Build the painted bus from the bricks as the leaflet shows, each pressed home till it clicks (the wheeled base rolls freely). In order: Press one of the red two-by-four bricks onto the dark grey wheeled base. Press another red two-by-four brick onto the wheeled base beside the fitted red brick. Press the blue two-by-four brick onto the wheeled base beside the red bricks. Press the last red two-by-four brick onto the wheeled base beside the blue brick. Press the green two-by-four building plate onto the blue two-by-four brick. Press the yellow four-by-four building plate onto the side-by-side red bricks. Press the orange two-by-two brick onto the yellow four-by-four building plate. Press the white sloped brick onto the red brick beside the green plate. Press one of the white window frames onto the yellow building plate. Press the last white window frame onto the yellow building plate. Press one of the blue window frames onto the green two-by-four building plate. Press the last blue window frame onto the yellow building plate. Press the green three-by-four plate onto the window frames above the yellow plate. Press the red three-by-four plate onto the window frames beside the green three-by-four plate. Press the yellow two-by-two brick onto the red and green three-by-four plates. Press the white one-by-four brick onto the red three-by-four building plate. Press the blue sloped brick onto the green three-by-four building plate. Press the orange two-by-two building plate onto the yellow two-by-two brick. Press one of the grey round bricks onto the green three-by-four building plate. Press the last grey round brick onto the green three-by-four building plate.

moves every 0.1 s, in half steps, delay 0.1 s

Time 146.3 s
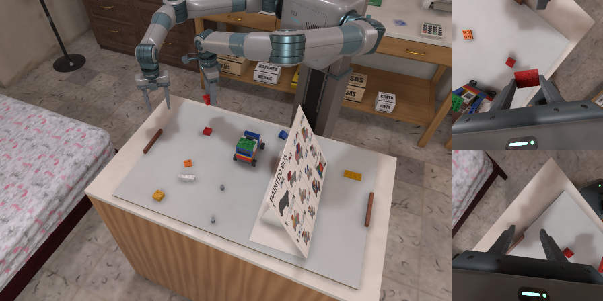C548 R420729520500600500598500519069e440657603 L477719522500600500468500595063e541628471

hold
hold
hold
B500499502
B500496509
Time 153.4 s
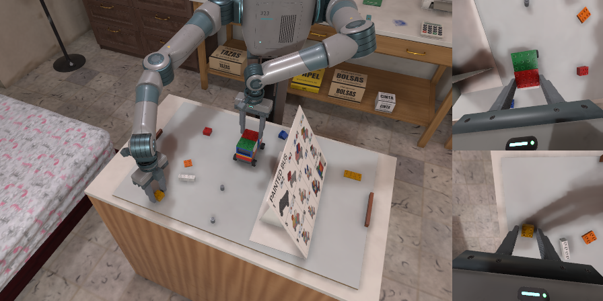C548 R429748421500600500553500585031e433668506 L517726475500600500409500541063e598632488

L502516501
L503526503
L503528503
R502496504 L503524503
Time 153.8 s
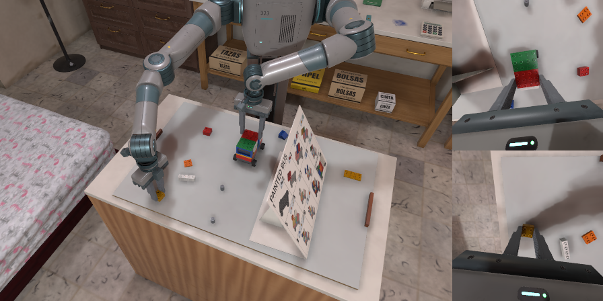C548 R429748421500600500553500585031e433668505 L517727475500600500409500541063e598633488

R502484501
R502466501
R502432501
R502404501
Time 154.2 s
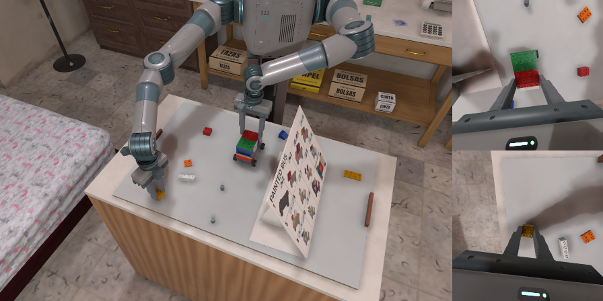C548 R429745421500600500553500585031e432666506 L517727475500600499409500541063e597633488

R500414503
hold
hold
hold
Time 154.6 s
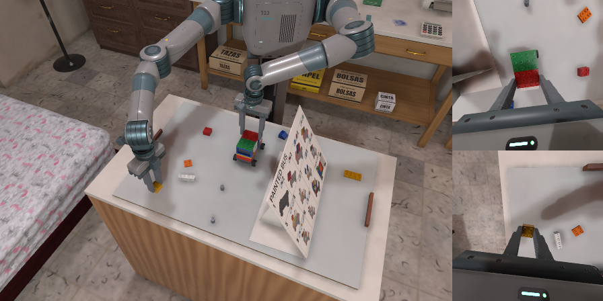C548 R429733421500600500553500585031e431660506 L517727475500600499409500541063e597633488

hold
hold
hold
hold
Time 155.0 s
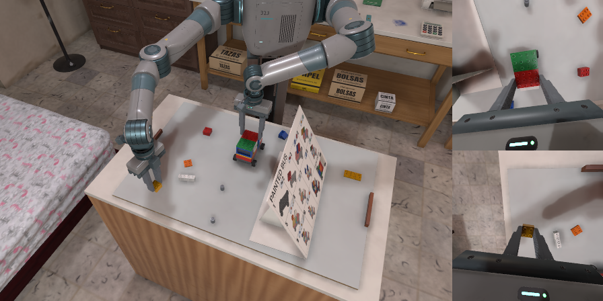C548 R429733421500600500553500585031e431660506 L517727475500600499409500541063e597633488

hold
hold
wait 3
L505510504
L505500504
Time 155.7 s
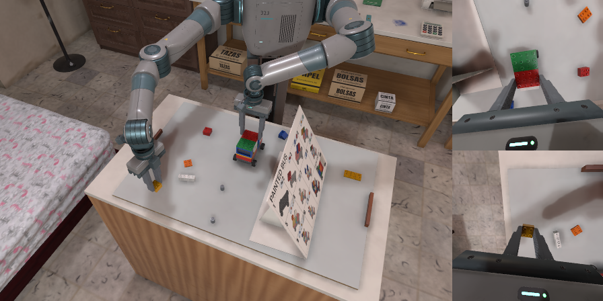C548 R429733421500600500553500585031e431660506 L517727475500600499409500541063e597633488

R502498501 L503498503
R506496502500498500500 L503498503501500498510
R526490516500488500500
R551484532499476502500
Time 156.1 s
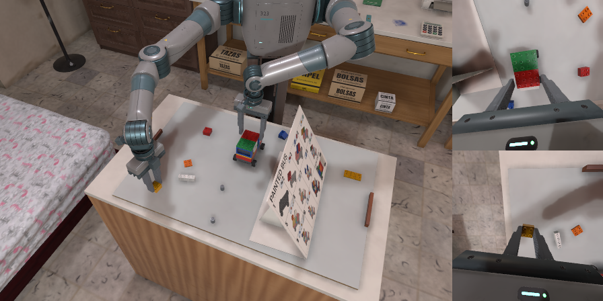C548 R430733421500600500552500586031e430660507 L517727475500600500409500541073e597633488

R582478549500462500500
R603472561500452500500 L502494504499502502500
R618468568501442498500 L506478505499512502500
R625468571501436498500e479482516 L514462509500526500500
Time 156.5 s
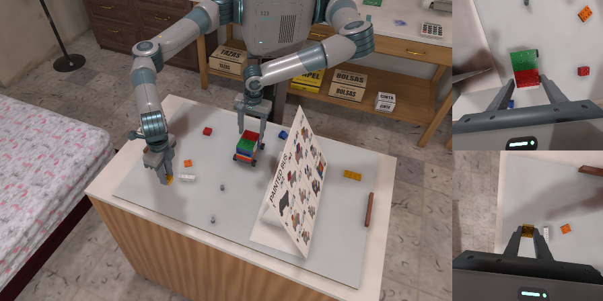C548 R444729429499600499530501595031e423658512 L517726475500600500409500542073e598632488

R627468573501428498500 L533466519500546500500
R627468576503424500500 L553482530500566500500
R625468574503420500500 L571506540500578500500
R627468573503416500500 L575522544500584500481
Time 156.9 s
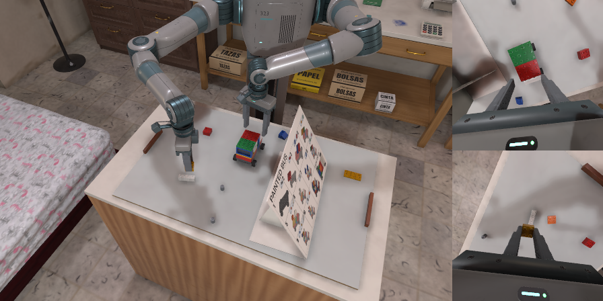C548 R464725440499600499490501599031e421655514 L524722479500600499427501568073e606630488

R625468571501416498500 L577532545500586500500
R625468571501416498500 L574538545501586498500e565524496
R625468571501418498500 L574540545501586498500e564526498
R627468573503422500500 L574542545501586498500e562528500
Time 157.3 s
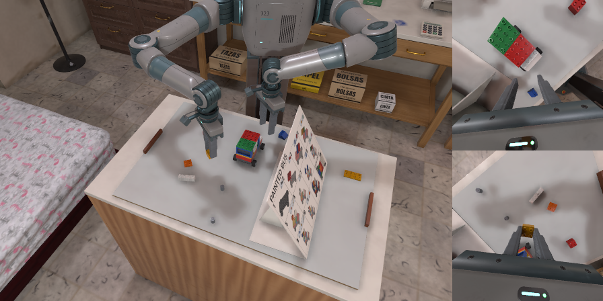C548 R484720451500600499446501584031e423653511 L536728486500600499467501594054e617634487

R625470571503428500500 L573542544501586498500e561530501
R625472571502432501500 L569540541500586500500e561524504
R619478569500440500500 L563536536500588500500
R610488564500450500500 L556530533500588500500
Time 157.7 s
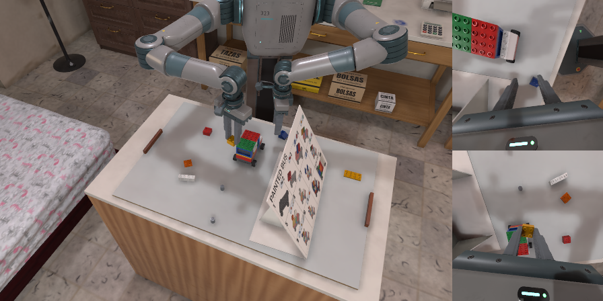C548 R504715462499600499418500557031e431651506 L547735492500600499515501599054e626637488

R582508549501462498500 L544524528501586498500
R551526532501476498500 L533518522501582498500
R526526516501486498500 L521512515501560498500
R509518508
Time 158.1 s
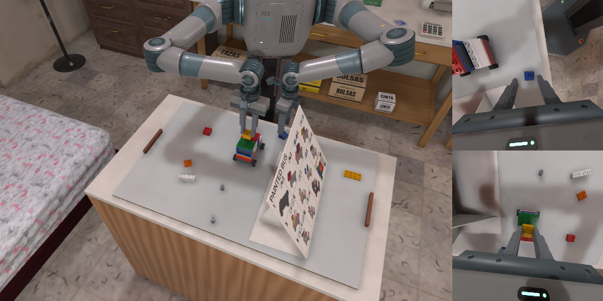C548 R514718468500600500409500542031e437652503 L553738496500600500556500583054e632640488

hold
hold
hold
hold
R500504503 L502524501500496500500
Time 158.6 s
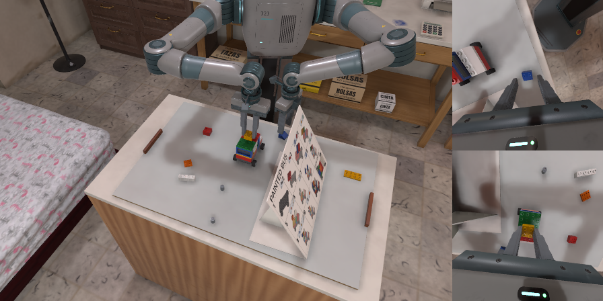C548 R515719468500600500409500541031e437653502 L554739496500600500561500579054e632640488

R499512502 L502546501500494500500e497532495
R499516502 L502554501500494500500e492536494
R499516502 L502546501
R497510503 L502530501
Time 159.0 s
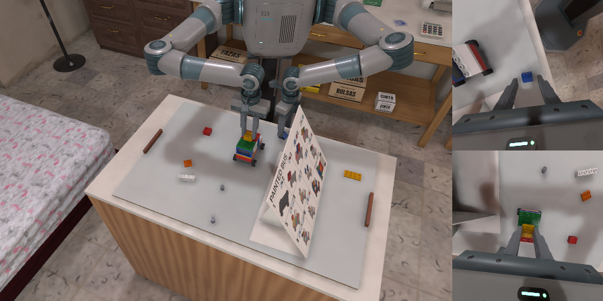C548 R514721468500600500409500541031e437654503 L554745496500600500559500581054e631645488

R496506505 L500518503
R498508506 L502508501
R500510503 L500504500499500502460
R502516501 L500500500499500502460
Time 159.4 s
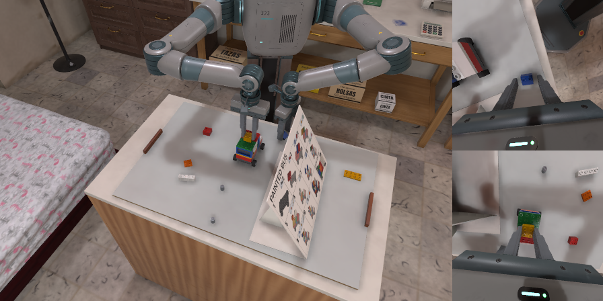C548 R514722468500600500409500541031e436655503 L554748496500600500559500581054e631647487

R502522501 L502500501500500500460
R503524503 L502498501500500500490
L502498501500500500490
L500500500500500500490
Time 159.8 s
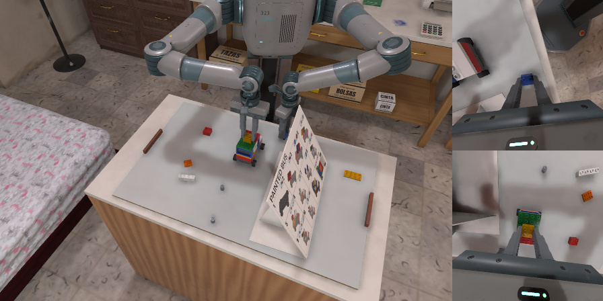C548 R514722468500600500409500541031e437655503 L554749496500600500559500581030e631647487

L500498500
L500484500
L500464500
L503428500
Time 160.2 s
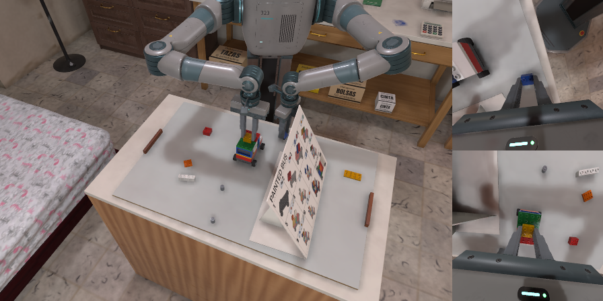C548 R514722468500600500409500541031e437655503 L554748496500600500559500581030e631645488

L502404501
L502418501
hold
hold
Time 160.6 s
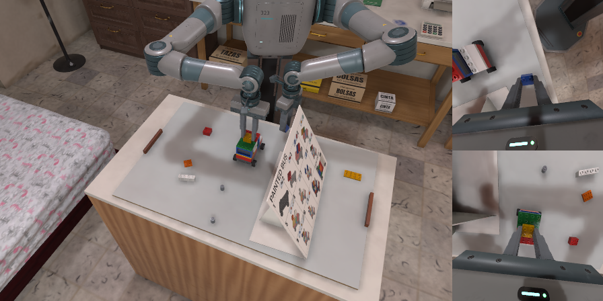C548 R514722468500600500409500541031e437655503 L554735496500600500559501581030e633638489

hold
hold
hold
hold
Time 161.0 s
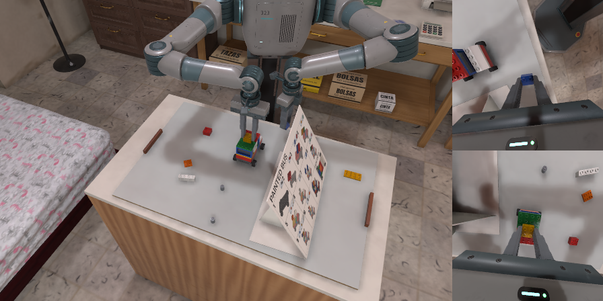C548 R514722468500600500409500541031e437655503 L554734496500600500559500581030e633637489

hold
hold
L501500498e497494500
hold
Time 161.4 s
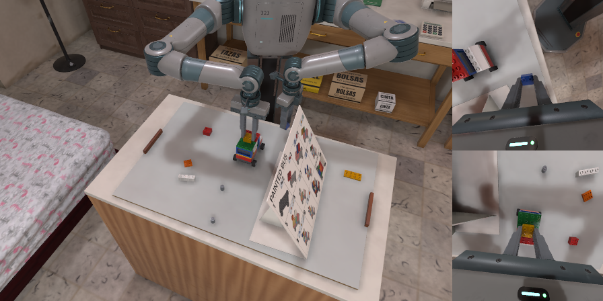C548 R514722468500600500409500541031e437655503 L554734496500600500559500581030e633637489

hold
hold
hold
R503508503 L508486512
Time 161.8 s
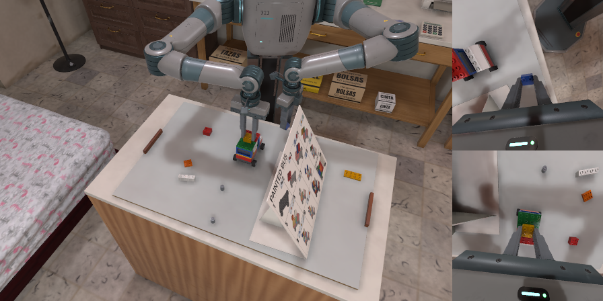C548 R514722468500600500409500541031e437655503 L554734496500600500559500581030e633636489

R503500503 L517472527
R503498503 L524458543
R502498504500500500511 L529452553
L528456551
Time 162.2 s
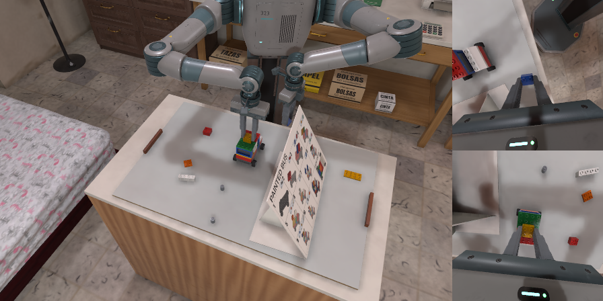C548 R514722468500600500409500541042e437655503 L557729501500600500559501581030e636632491

L524462543
L516476528
R502494501
R497472500
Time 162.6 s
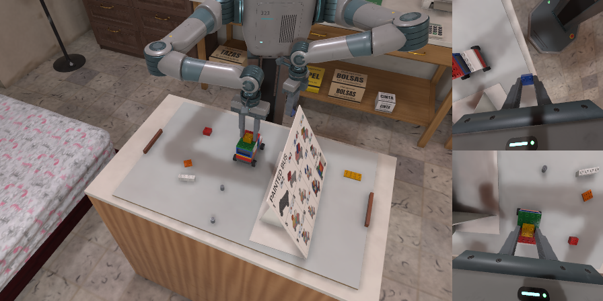C548 R514722468500600500409500541042e437655503 L560724506500600500559500581030e639629492

R488452495
R454454480500498500500 L502500504
R420472465500494500540
R392498452500490500540e445496535
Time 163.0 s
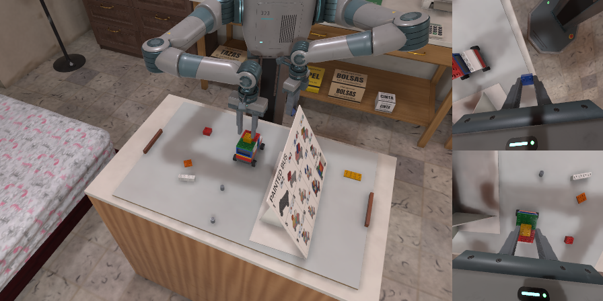C548 R509716465500600500408500540042e433652505 L560724506500600500559500581030e639629492

R381518446500486500540
R377530445499484502515
R377536445499482502500
R378538447499480502500
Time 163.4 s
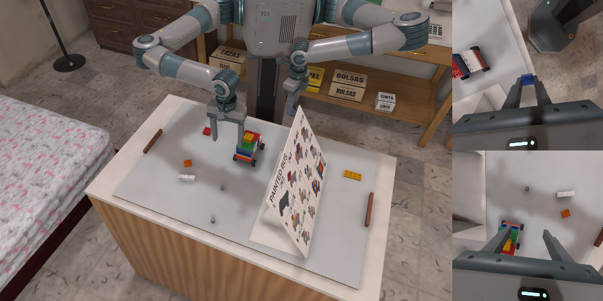C548 R489720456500600500405500532086e424653511 L560724506500600500559500581030e639629493

R378540447499480502500
R378542447499480502500
R381546449499480502500
R390552451499482502500
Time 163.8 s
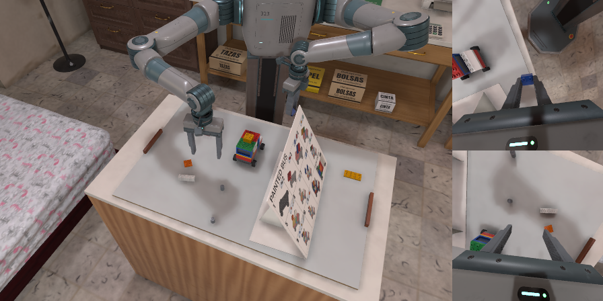C548 R469727448500600501402500521086e418657516 L560724506500600500559500581030e639629493

R402554456499484502500
R426556468499488502500
R450550479499492502500
R475534490
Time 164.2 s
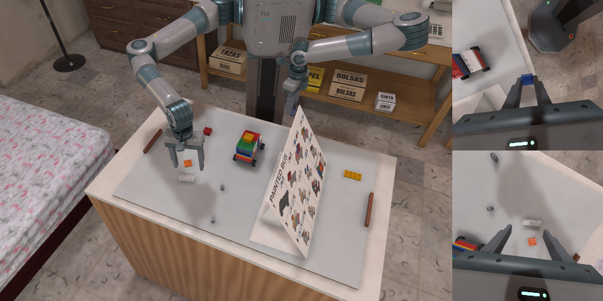C548 R456736441500600501401500514086e417662517 L560724506500600500559500581030e639629493

hold
R497504500497498500500
hold
hold
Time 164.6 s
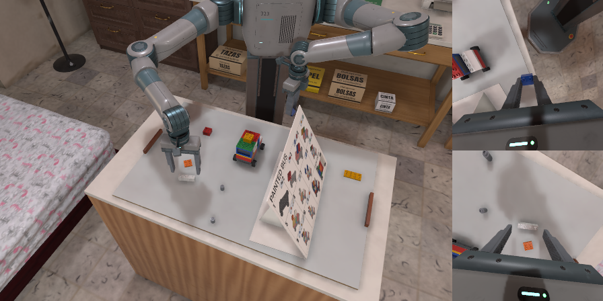C548 R454738441500600500401500513086e417663517 L560724506500600500559500581030e639629493

R502498501500500500500
hold
hold
hold
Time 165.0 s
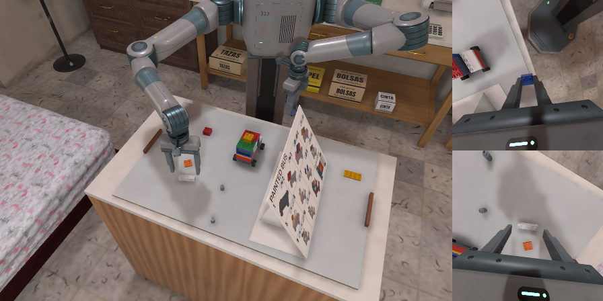C548 R454739441500600500401500512086e417663517 L560724506500600500559500581030e639629493

hold
L502498504
hold
L502498504
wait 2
R503522503
R502546501
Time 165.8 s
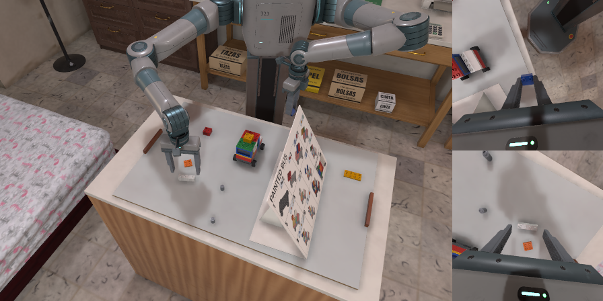C548 R454739440500600500401500513086e417663517 L560724506500600500559500581030e639629493

R502558501
R502552501
R502536501
R503522503
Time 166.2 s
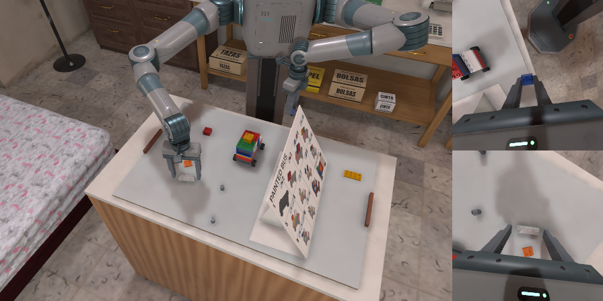C548 R454748440500600500401500513086e418667517 L560724506500600500559500581030e639629493

hold
hold
hold
R502498501500500500460
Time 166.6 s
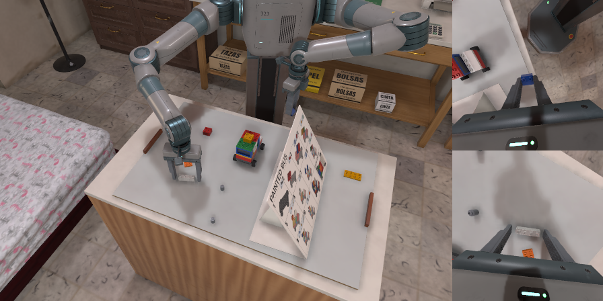C548 R454749440500600500401500512086e418668517 L560724506500600500559500581030e639629493

R502498501500500500460
R500498503500500500460
R500498503500500500490
R500498503500500500490
R502498501500500500490
hold
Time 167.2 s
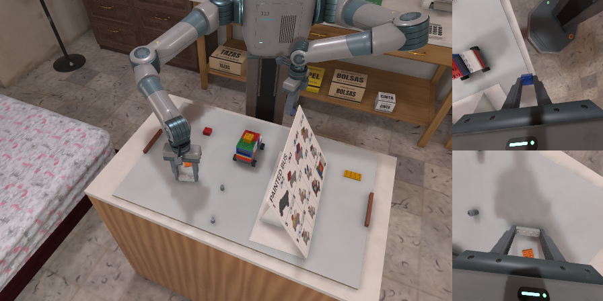C548 R454750440500600500401500513063e418668517 L560724506500600500559500581030e639629493

hold
R503494503
R506472505e501484498
R514446509e498470499
R535422521499502502500
R560412537500504500500
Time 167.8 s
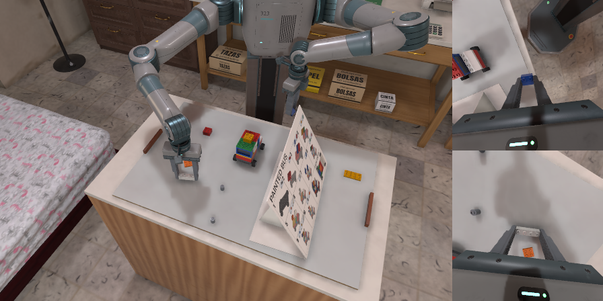C548 R455745441500600500401500513063e417664517 L560724506500600500559500581030e639629492

R583412550500506500500
R598416557501510498500
R604422562503512500500
R606426563503514500500
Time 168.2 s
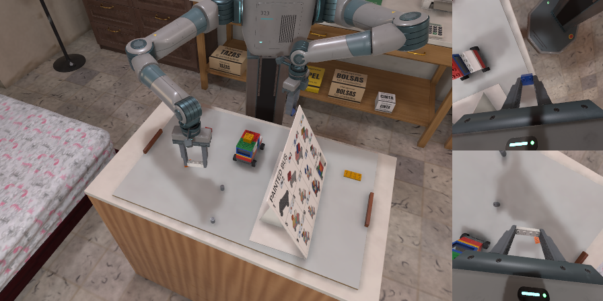C548 R468731448500600499401500517063e417659517 L560724507500600500559500581030e639629492

R607430565502516501500
R607430565500518500500
R607430565500518500500e538464469
R609432563501518498500e542464467
